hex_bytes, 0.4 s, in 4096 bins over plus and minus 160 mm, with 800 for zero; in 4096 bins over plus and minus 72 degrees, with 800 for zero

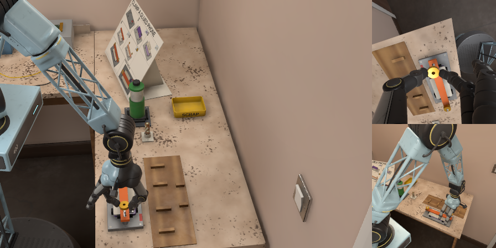R -147 1154 1011, 0 100 0, -98 0 19, 24, tips 0 -26 175, 30 97 176, 0 21 176, -30 94 177. Camera 2114, 2 64 77, 100 -4 0

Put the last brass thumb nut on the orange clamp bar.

80480390B800800800F05800800800800800800800800800800800800
